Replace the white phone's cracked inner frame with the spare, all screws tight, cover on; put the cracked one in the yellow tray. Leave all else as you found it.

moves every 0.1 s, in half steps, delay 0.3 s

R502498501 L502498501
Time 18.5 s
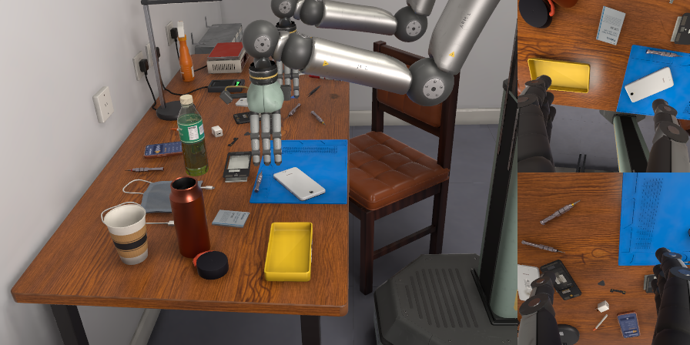C530 R511647643500600500493500400126t500425645i523574647m500574647r477574647e599610644 L495637527500600500507500600126t500576645i523426647m500426647r477426647e581606524

hold
R499500497502500501500
R497500493502500504500
R493500489503500507500
R491502483507498509500
R488502477508498510500
R483502474508498514500
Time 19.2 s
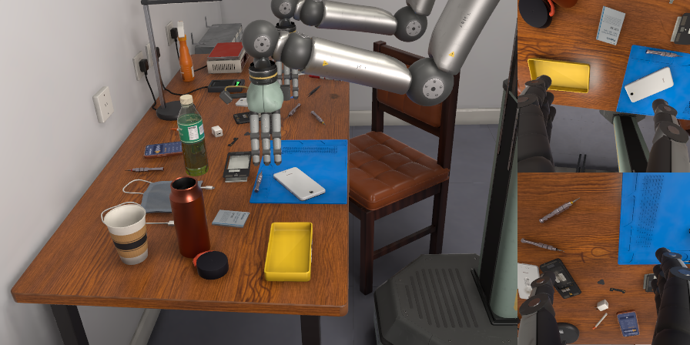C530 R510647641498600502493502400126t500425645i523574647m500574647r477574647e599610645 L495637527500600500507500600126t500576645i523426647m500426647r477426647e581606524

R479500469507496516500e499500506
R476496465507494520500e497498510
R469488463508494526500e494496522 L503498499
R461478463508492530500
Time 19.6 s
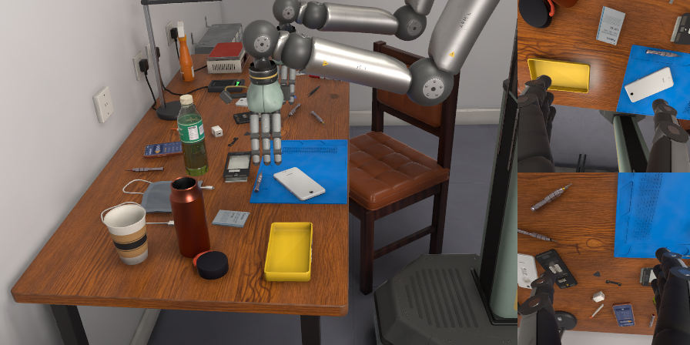C530 R505648636488599508494507400126t500425645i523574647m500574647r477574647e599610648 L495637527500600500507500600126t500576645i523426647m500426647r477426647e581606524

R456468465506490534500
R451456464503486539500
R452450463502482540500
R460452458502478540500e473476565
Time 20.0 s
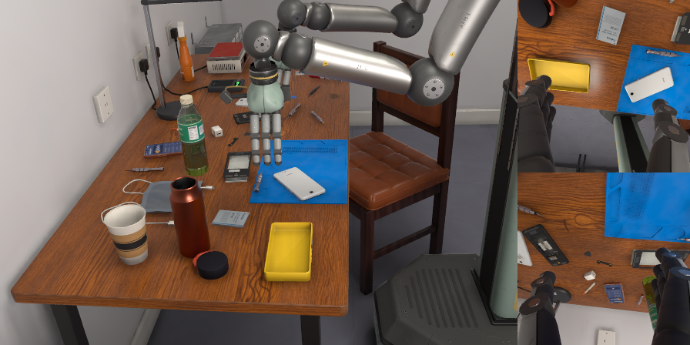C530 R494642627463592513499513401126t500425645i523574647m500574647r477574647e597608655 L495637527500600500507500600126t500576645i523426647m500426647r477426647e582606524

R473456451498476538500e472468571
R485462447496472535500e472464571
R494466448496466530500e469456572
R500468453499460525500e462444573
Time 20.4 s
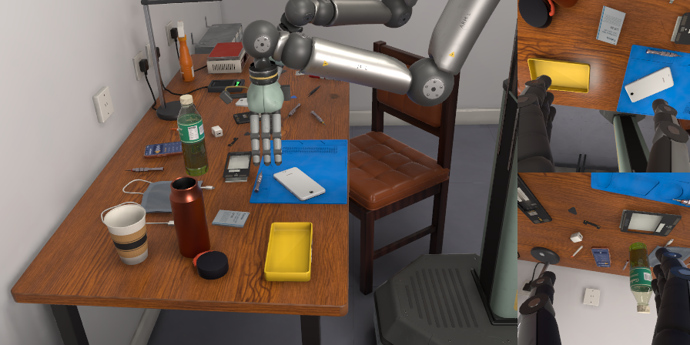C530 R486632617437577505511515402126t500425645i523574647m500574647r477574647e592603670 L495637527500600500507500600126t500576645i523426647m500426647r477426647e582606524

R502468466505458519500e455434568
R500474484510460515500e453428563
R502480501514464511500e457422561
R508490518516466505500e464418557
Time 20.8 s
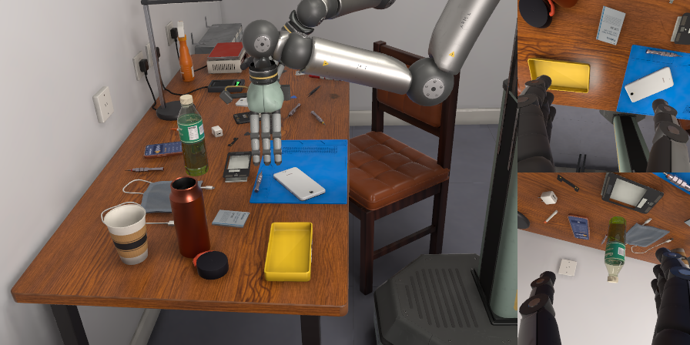C530 R485626608426566489532520407126t500425645i523574647m500574647r477574647e583591686 L495637527500600500507500600126t500576645i523426647m500426647r477426647e582606524

R514498536517468499500e471414557
R519506553516474493500e479412555
R522504562512480491500e486410552
R521492554505486487500e487414541
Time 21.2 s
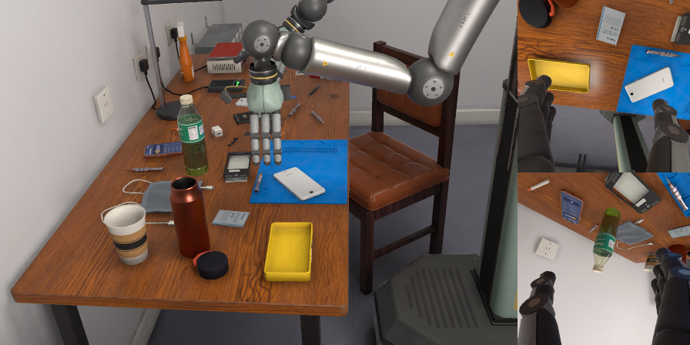C530 R486624611427565477553532421126t500425645i523574647m500574647r477574647e576573699 L495637527500600500507500600126t500576645i523426647m500426647r477426647e582606524

R517472538498492485500e485418529
R512454519491498483500e481422517
R512444507488502481500e480426509
R514440508487506478500e483426506
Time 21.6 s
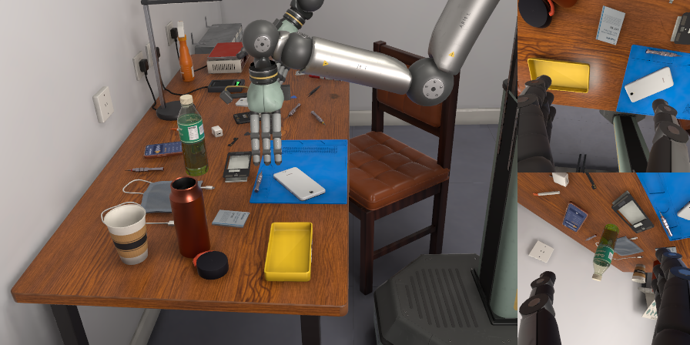C530 R490622622436572472564530429126t500425645i523574647m500574647r477574647e574554709 L495637527500600500507500600126t500576645i523426647m500426647r477426647e582606524

R519442516491510476500e485426505
R523444523494514475500e489428503
R527446530494518475500e497430505
R528448535496520475500e501432505 Le497498501
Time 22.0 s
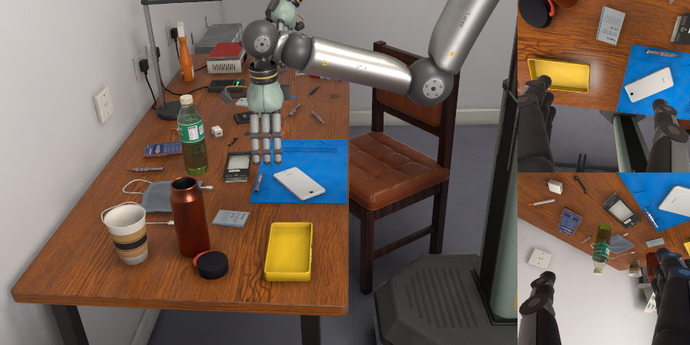C530 R494609626448579469563512424126t500425645i523574647m500574647r477574647e571538711 L495637527500600500507500600126t500576645i523426647m500426647r477426647e582606524

R529448541498522476500e503432502
R532450544500526477500e508436502
R534452545502528478500e511440502
R535454546503530479500e512448503
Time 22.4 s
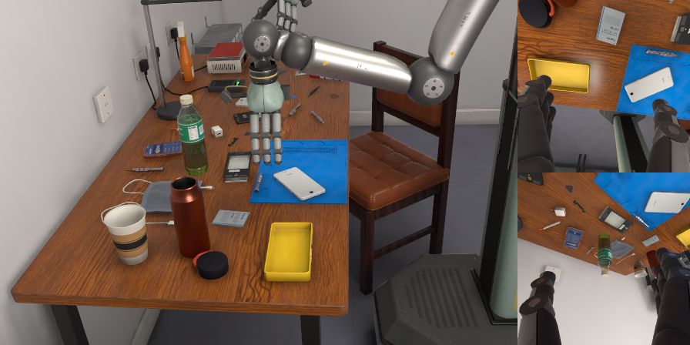C530 R500599633457586472554500416126t500425645i523574647m500574647r477574647e572523713 L495637527500600500507500600126t500576645i523426647m500426647r477426647e582606524

R537454547503530479500e515450502
R535456546502530480500e516452500
R535458546503532483500e520456502
R536460542505532484500e516460500
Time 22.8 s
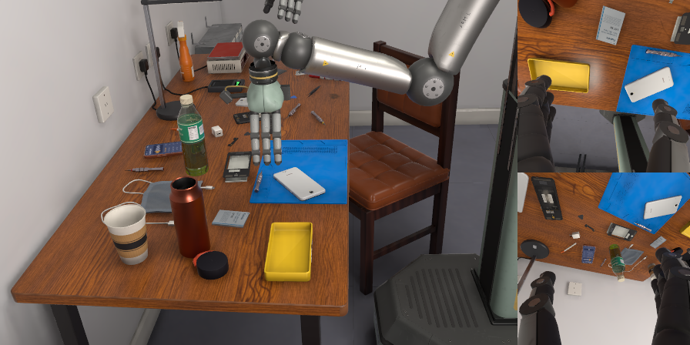C530 R507590644466592482533494406126t500425645i523574647m500574647r477574647e576511714 L495637527500600500507500600126t500576645i523426647m500426647r477426647e582606524

R535460539504530486500e515464498
R532464536504528489500e518468501
R532468533503528490500e515472498
R531470530503526490500e514476499
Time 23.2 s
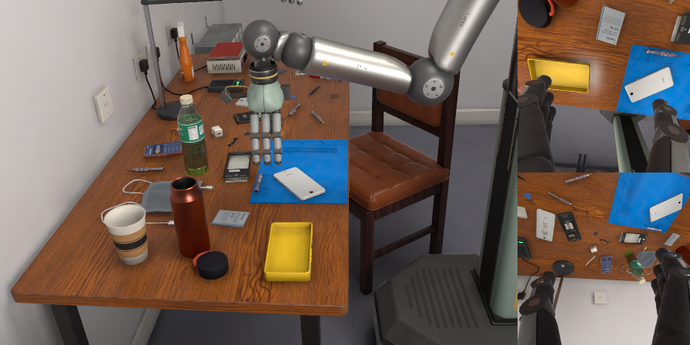C530 R515581654474596491509493401126t500425645i523574647m500574647r477574647e581502715 L495637527500600500507500600126t500576645i523426647m500426647r477426647e582606524

R527472525503524490500e511476497
R524476521504520493500e509478496
R520480517503518495500e508484498
R518484513502514497500e507490500
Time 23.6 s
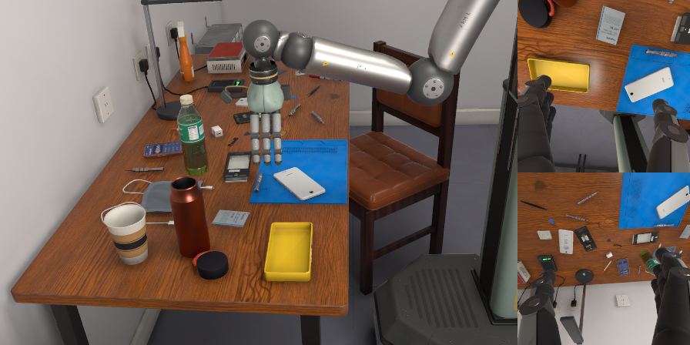C530 R521575661479598497489495401126t500425645i523574647m500574647r477574647e586497716 L495637527500600500507500600126t500576645i523426647m500426647r477426647e581606524

R515488509502510497500e504492500
R512490507501508498500e501494498
hold
hold
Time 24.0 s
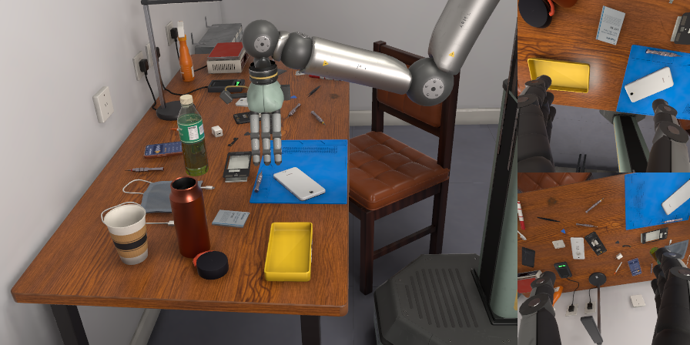C530 R525571664482598501478497403126t500425645i523574647m500574647r477574647e588494716 L495637527500600500507500600126t500576645i523426647m500426647r477426647e581606524

R504498498501500498500
hold
R501498498500500500500
hold
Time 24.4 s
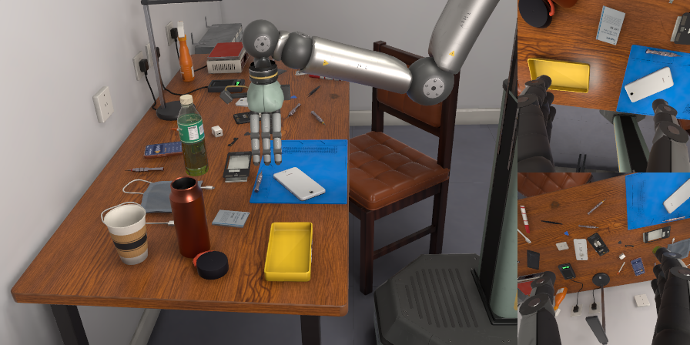C530 R526571665483598501476497403126t500425645i523574647m500574647r477574647e588494716 L495637527500600500507500600126t500576645i523426647m500426647r477426647e582606524

hold
R504498498 L501494498499498502500
L498490496497496505500
L496484495498494508500
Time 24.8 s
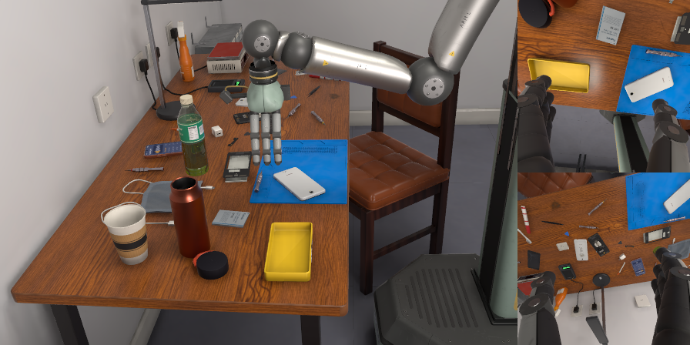C530 R526571665483599501476497403126t500425645i523574647m500574647r477574647e588494716 L495637527500600500507500600126t500576645i523426647m500426647r477426647e582606524

L495480497497492510500
L493476496495490513500
L493470496494488515500
L492466498494488518500
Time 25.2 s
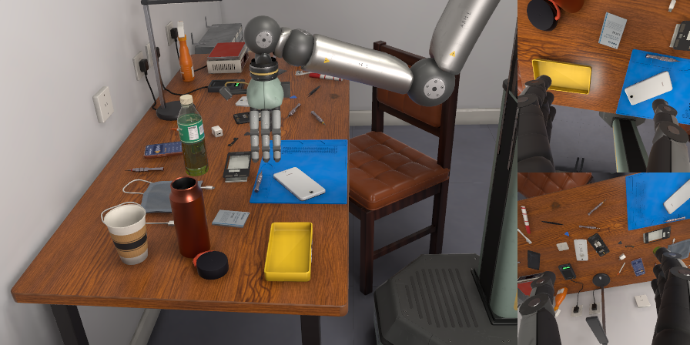C530 R526571665483599501476497403126t500425645i523574647m500574647r477574647e588494716 L494634527495600498502502600126t500576645i523426647m500426647r477426647e582606522

L491460499495486520500e505502484
L492456505496484523500e505502484
L495452509497484524500
L497448512500484528500
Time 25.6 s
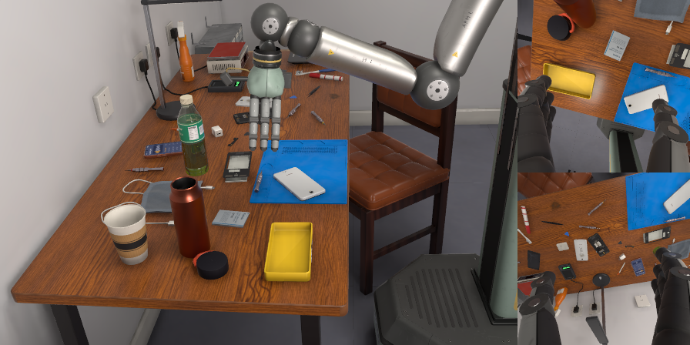C530 R526571665483599501476497403126t500425645i523574647m500574647r477574647e588494716 L491626526482598492492506599126t500576645i523426647m500426647r477426647e583606518

L501444517502484529500
L505442524504486533500
L507438532506488536500e512498468
L508432545507494539500e514494462
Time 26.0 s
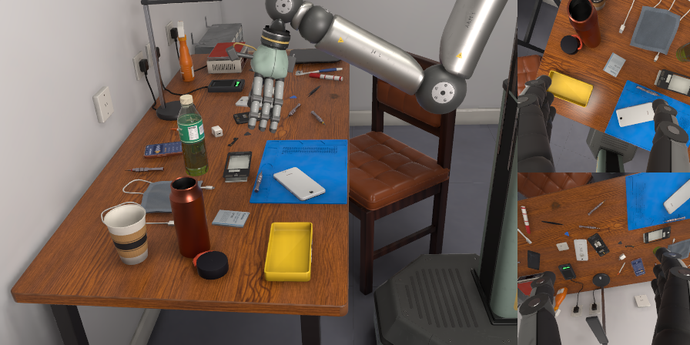C530 R526571665483599501476497403126t500425645i523574647m500574647r477574647e588494716 L490615529464593488479504598126t500576645i523426647m500426647r477426647e585606511

L506432557507506544500e511488451
L497444561500522544500
L487462557488536540500
L477480551477544535500
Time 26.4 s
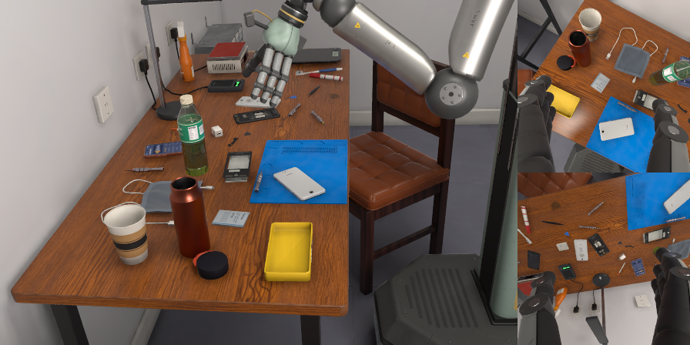C530 R526571665483599501476497403126t500425645i523574647m500574647r477574647e588494716 L491599541435576492478491597126t500576645i523426647m500426647r477426647e588605501

L468496546469550533500
L465508540461552530500e500480461
L467518536455554529500e499482467
L470526531452554530500e499478462
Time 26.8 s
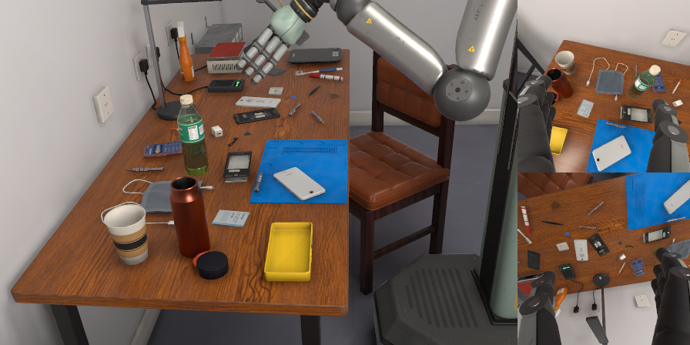C530 R526571665483599501476497403126t500425645i523574647m500574647r477574647e588494716 L486595551419559503507504600126t500576645i523426647m500426647r477426647e587599488

L473534526448556529500e498472460
L479540520445556530500e498470460
L487548513444558532500e498466457
L494556506446558533500e497462454
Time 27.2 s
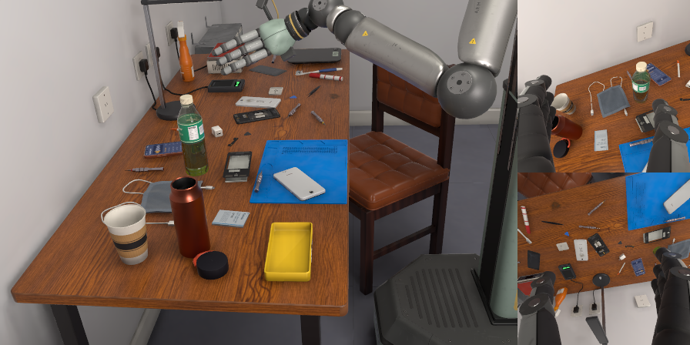C530 R526571665483598501476497403126t500425645i523574647m500574647r477574647e588494716 L479601559412544520540543581126t500576645i523426647m500426647r477426647e587594480

L503558499446556533500e496460456
L512562491446558533500e498456457
L521564480447560534500e499454458
L531562472451560536500e497450459
